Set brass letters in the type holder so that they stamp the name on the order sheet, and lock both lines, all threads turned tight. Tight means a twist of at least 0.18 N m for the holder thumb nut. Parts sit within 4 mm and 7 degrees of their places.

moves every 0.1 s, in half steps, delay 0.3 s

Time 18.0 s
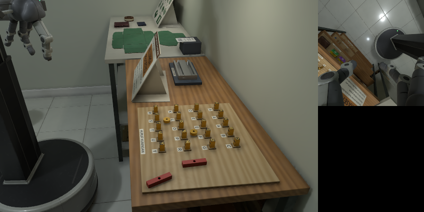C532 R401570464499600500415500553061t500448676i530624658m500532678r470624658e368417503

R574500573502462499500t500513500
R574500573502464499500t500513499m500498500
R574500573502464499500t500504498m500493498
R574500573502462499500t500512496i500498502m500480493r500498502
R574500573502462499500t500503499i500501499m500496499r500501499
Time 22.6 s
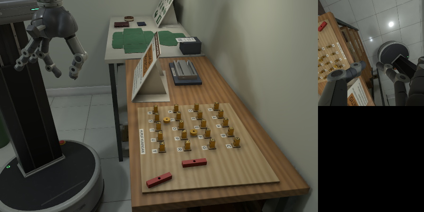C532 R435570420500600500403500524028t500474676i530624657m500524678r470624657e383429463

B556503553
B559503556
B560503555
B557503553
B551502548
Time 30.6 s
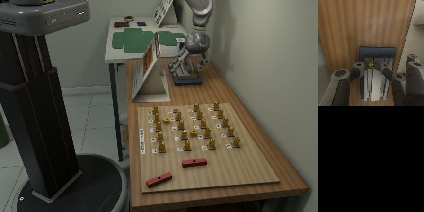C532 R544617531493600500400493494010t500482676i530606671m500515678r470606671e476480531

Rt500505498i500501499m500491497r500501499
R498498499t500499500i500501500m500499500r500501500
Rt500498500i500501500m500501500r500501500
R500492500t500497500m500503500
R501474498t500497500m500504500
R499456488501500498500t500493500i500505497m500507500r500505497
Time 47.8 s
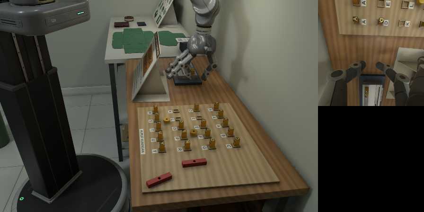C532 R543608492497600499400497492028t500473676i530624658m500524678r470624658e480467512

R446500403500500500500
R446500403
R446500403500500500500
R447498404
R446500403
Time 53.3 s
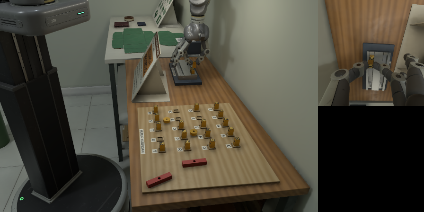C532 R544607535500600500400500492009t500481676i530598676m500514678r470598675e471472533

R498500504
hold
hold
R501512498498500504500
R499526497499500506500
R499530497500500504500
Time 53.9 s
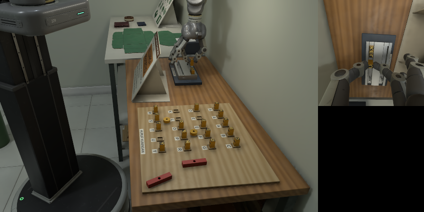C532 R543608542500600500400500492009t500481676i530598676m500514678r470598675e468474538

R500526500
R498520499
R499516497
R502512496
R500508496
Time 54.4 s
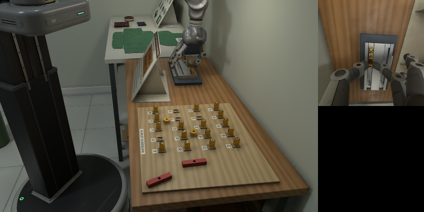C532 R543614542497600500400497492009t500481676i530598676m500514678r470598675e471479538

hold
R500500500
R500500500
hold
hold
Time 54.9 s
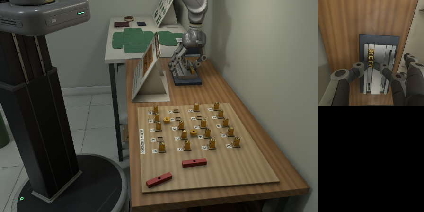C532 R543617541497600500400497492009t500482676i530598676m500514678r470598675e472481538

Rt500509497i500501499m500487495
R500498500t500503499i500500499m500495499
R500496500t500499500i500500501m500501500
R500492500t500498500i500500501m500502500
R499474497t500497500i500499501m500503499
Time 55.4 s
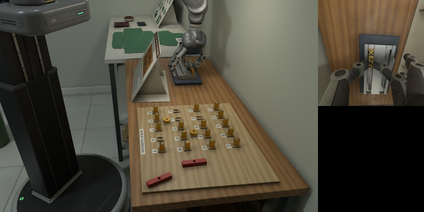C532 R543617541497600500400497492010t500481676i530598675m500514678r470598675e472481537

R501458489t500496500m500503499
R509462455t500493500i500512492m500508500r500513492
R518476420t500495500i500527482m500507500r500515491
R522490399500500500500i500525484r500516490
R523496395r500514490
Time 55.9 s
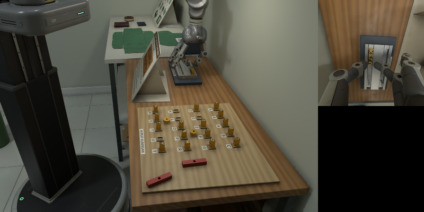C532 R543611540497600500400497492017t500478676i530593679m500518678r470599675e471477537

R519500395r500511491
R521500396i500505496r500508493
R523500395499498497500i500505496r500505496
R522500394i500505495r500505496
R521498396i500505496
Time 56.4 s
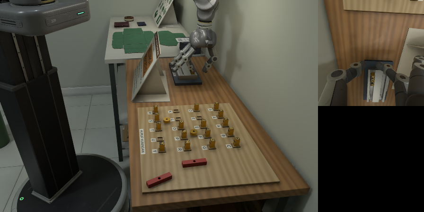C532 R549609512497600500400497492027t500474676i530618663m500524678r470620661e477473524

R521498396
R522502394i500503497e526508430
R521506396501500498500i500504496r500502498e524512429
R520518411e522522442
R514530431i500503497
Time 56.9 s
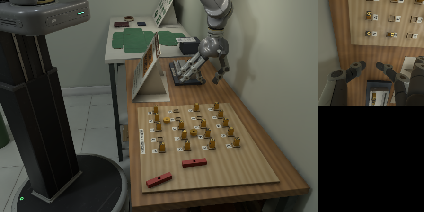C532 R555608483499600499400499491028t500474676i530622660m500524678r470623658e485473509

R509532460
R503526481
R500514496499500497500i500503497
hold
Ri500503497
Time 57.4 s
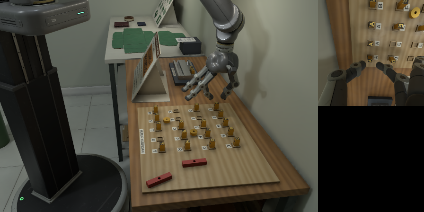C532 R559615464499600500400499491028t500474676i530620661m500524678r470623659e491480494

Ri500503497
R500500500t500504500i500506494m500496500r500502498
R500512500t500505500m500495500
R500526500t500505500
R500528500t500505500m500495500
R500524500t500505500m500495500
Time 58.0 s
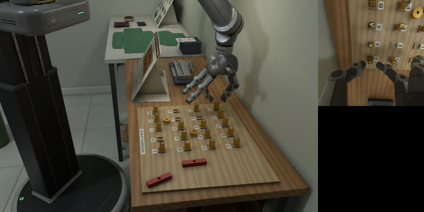C532 R559616464500600500400500491027t500474676i530617663m500524678r470623659e491481493

R500514500t500505500m500495500
Rt500505500m500495500
R500502500t500502499m500497499
Rt500505498i500504497m500491496r500500499
Rt500509496i500499500m500484493r500496503
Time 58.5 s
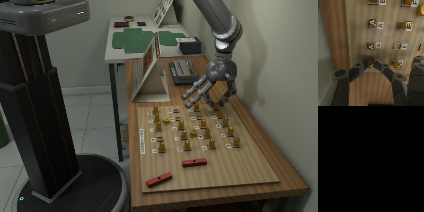C532 R559622464500600500400500491013t500481676i530619662m500517678r470622659e492486493

R498500499t500511495i500495504m500483492r500493506
R498488499t500512495i500492506m500483493r500493505
R499474502i500492506r500495504
R497452510t500511496i500492505r500496503
R495436524i500492505r500494504
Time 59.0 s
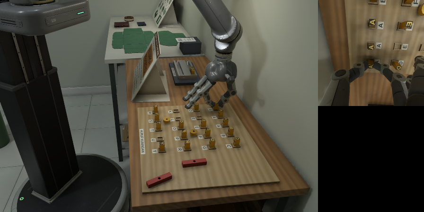C532 R559622464500600500400500491010t500482676i530618663m500515678r470615665e492486493

R490440555i500492505r500497502
R483458583i500492505
R480478597i500493504r500499501
R480492602
R479498604
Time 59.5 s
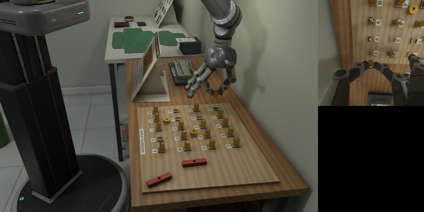C532 R558610470501600500400501491009t500483675i530606671m500515678r470607671e488475498

R479500604i500498501r500501500
R477500603502502501500
R478500601
R480500602
R480500602
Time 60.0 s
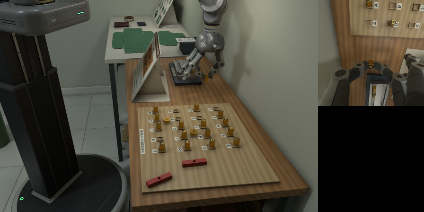C532 R552607498500600500400500491009t500483675i530599675m500515678r470607671e481471515

R480500602
R479500599
R481500591500500500500
R483500579
R488504555
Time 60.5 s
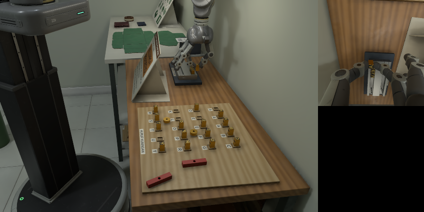C532 R546607527500600500400500492009t500483675i530599675m500515678r470607671e473472530

R494506530
R498502513
R498500504
hold
hold
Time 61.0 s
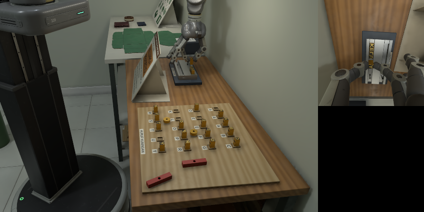C532 R543608545500600500400500492009t500483675i530599675m500515678r470607671e468475539

R501512498499500506500
R502526496499500511500
R502530496498500508500
R501526498
R498520499
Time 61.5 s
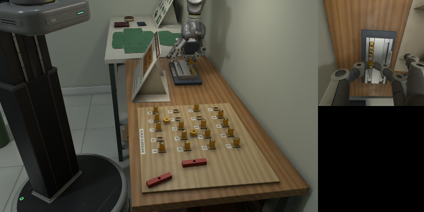C532 R542609545498600500400498492009t500483675i530599675m500515678r470607671e468476539

R498516499
R501512498
R500508496
R499504497
hold
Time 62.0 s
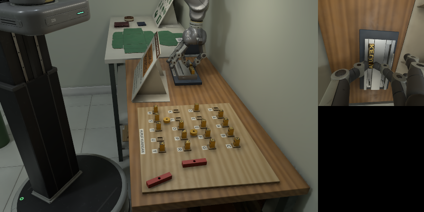C532 R543616545495600499400494492009t500483675i530599675m500515678r470607671e471483539

hold
hold
Rt500505498m500491497
Rt500501500m500499500r500501500
R501496498t500498500m500501500
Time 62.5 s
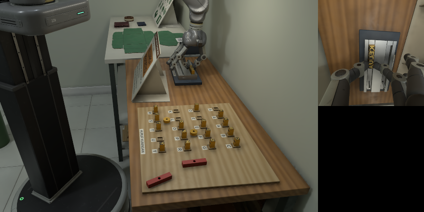C532 R543617544495600499400495492009t500483675i530599675m500515678r470607671e472483539

R501492498t500497500m500503500
R499474497t500496499m500503499r500501500
R498458490t500493500i500507496m500507500r500505497
R498460454501500498500i500515491m500506500r500511492
R498476419i500516490r500511492
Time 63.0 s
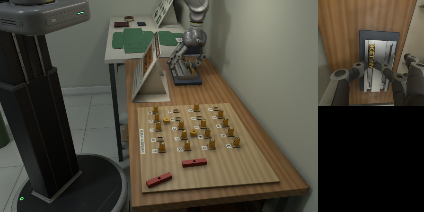C532 R543616544495600499400495492014t500481676i530599675m500517678r470607671e472483539

R498490396i500515490r500510491
R498496392500500500500i500512490m500501500r500509493
R498498392i500510492r500505496
R497498394r500505496
R498500392499498497500r500505496
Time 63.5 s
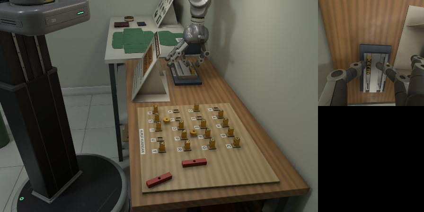C532 R542609529496600500400496492027t500474676i530614666m500524678r470617664e472473532

R498500392i500503497
R496500393
R494500392
R487500393i500503497r500501499
R476498396501500498500
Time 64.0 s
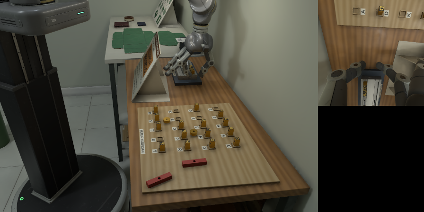C532 R542608499497600500400497491027t500474676i530624658m500524678r470623658e478467518

R455498408
R435500420
R416500440498500499500
R403500461
R396500475i500504496
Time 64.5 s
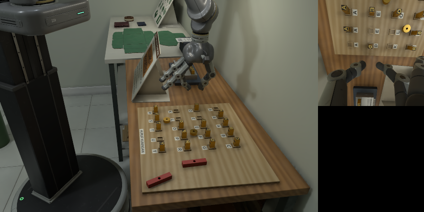C532 R536608471498600500400498491027t500474676i530622660m500524678r470625657e482463501

R395504481500500500500
R408518487
R427530490500500500500i500503497
R456532494
R481526497
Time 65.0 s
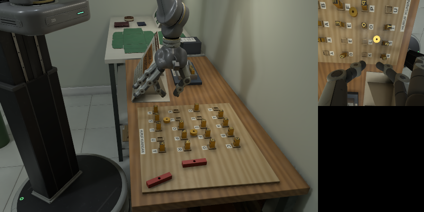C532 R510609460499600500400499490027t500474676i530622660m500524678r470625657e477451489

R495514502
Ri500503497
hold
hold
R501514498t500504500i500504496m500496500
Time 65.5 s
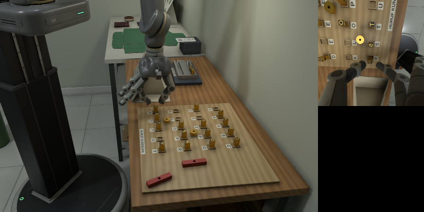C532 R499616458499600500400499490028t500474676i530621660m500524678r470625657e478452479

R501528498501500498500t500505500m500495500
R500530500m500495500
R500522500t500505500m500495500
R498514499t500505500m500495500
R500506500t500505500i500505495m500495500
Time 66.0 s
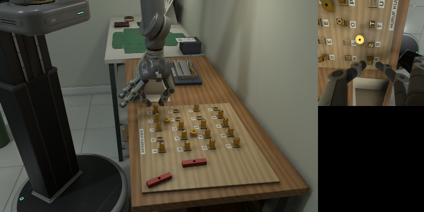C532 R499619459500600500400500490023t500476676i530620661m500522678r470625657e480454477

Rt500505500m500495500
Rt500502500m500497499
Rt500505498i500503498m500490496r500496504
Rt500509496i500499501m500484493r500493506
R500490500t500511495i500495504m500482492r500493506
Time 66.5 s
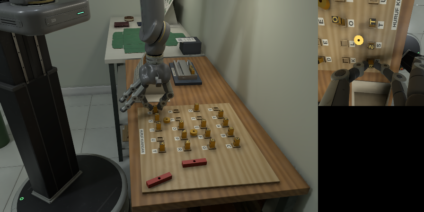C532 R499622458500600500400500490012t500481676i530619662m500517679r470625657e481457474

R502474501t500512495i500491507m500482492r500492506
R510450503i500491507r500492506
R524436505i500493505r500492506e472462555
R555442510r500492505e480478566
R582460514i500497502r500492505e497504568
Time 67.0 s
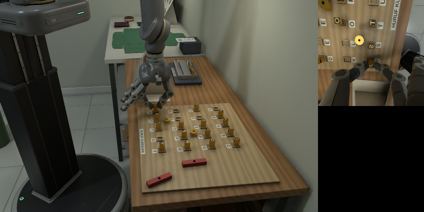C532 R499620458500600500400500490010t500483676i530616665m500515678r470618663e480455476

R598478518i500497502r500492505e512526560
R603492523499502502500r500492505e520540548
R599500534e521544542
R590502548e517542542
R576500567e509536549
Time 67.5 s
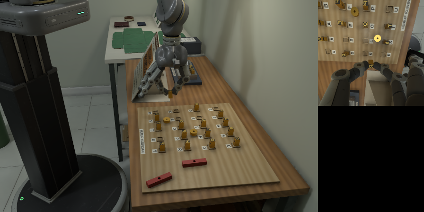C532 R516607462500600500400500490009t500483676i530608670m500515678r470606671e477452492

R558500585
R537498595
R520500602
R511500604
R503500605
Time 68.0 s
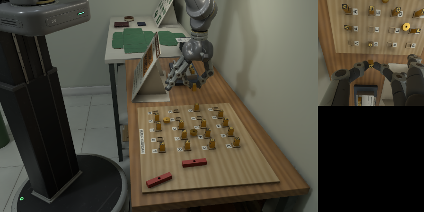C532 R539607477499600500400499491009t500483676i530606671m500515678r470600675e481463505

R501500606501500498500
R499500605
R501498606
R501498606
R501500606
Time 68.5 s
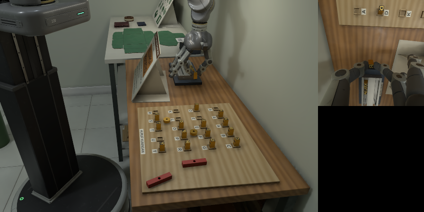C532 R542607506500600500400500491009t500483676i530606671m500515678r470600675e476466522

R500500603500502500500
R501502592
R500502580
R501504556
R499504533
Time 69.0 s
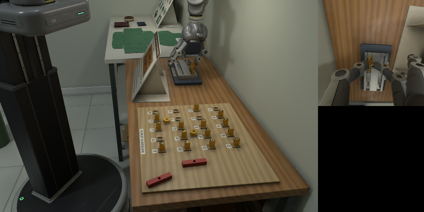C532 R542607535500600500400500492009t500483676i530606671m500515678r470600675e468472537

R500502513
R501500503
hold
hold
R500514500499500506500
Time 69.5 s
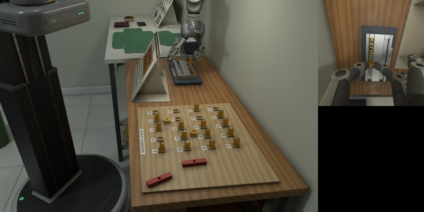C532 R542608549500600499400500492009t500483676i530606671m500515678r470600675e466477542

R503526499498498513500
R503530499
R501526498501500503500
R496520498
R498516499
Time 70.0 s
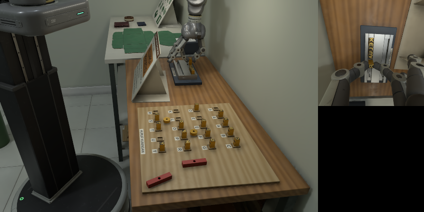C532 R542611549495600499400495492009t500483676i530606671m500515678r470600675e468481542

R501512498
R500508496
hold
R499502497
hold
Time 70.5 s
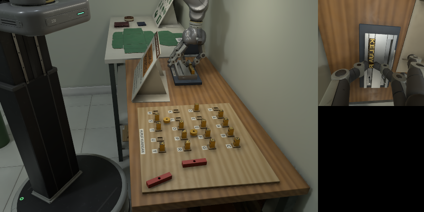C532 R542617548494600499401494492009t500483676i530606671m500515678r470600675e470485541

hold
hold
Rt500506498m500491497
R500498500t500501500m500499500
R500496500t500498500m500501500
R500492500t500497500m500502500
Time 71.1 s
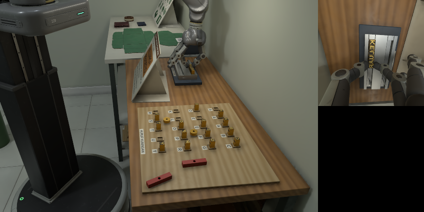C532 R542617548494600499401494492009t500483675i530606671m500515678r470600675e470485541

R499474497t500496499m500503499
R499456488t500493500i500505496m500507500r500507496
R501460453i500510493m500507500r500514491
R501476418500500500500i500510492m500505500r500514491
R503490396501500498500i500512491r500513491
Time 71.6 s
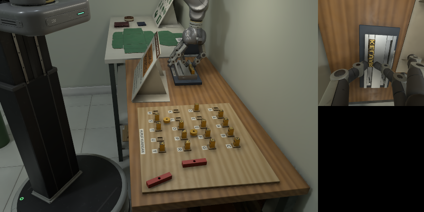C532 R542615548494600499401494492015t500480676i530606671m500518678r470600675e470483541

R500496393i500506495r500513490
R499498390t500499500i500510492r500510492
R501500391i500505495r500507494
R503500392498500499500i500504496
R503500392i500503497e525482441
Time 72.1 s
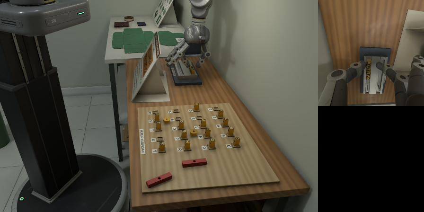C532 R543609526495600500400495492027t500474676i530618663m500524678r470617663e473473532

R500498393i500503497r500501499e525484437
R501498391501500498500e522488439
R501500391i500503497
R500500393i500503497
R500500393i500503497
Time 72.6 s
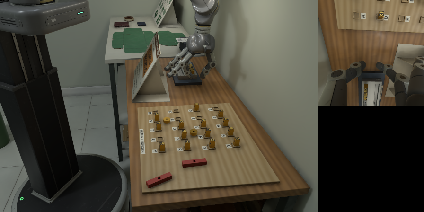C532 R543608496496600499400496491028t500473676i530621660m500524678r470624657e480469516

R501500391499500497500
R501500391i500503497
R501498391i500503497
R501500391i500503497
R500500393
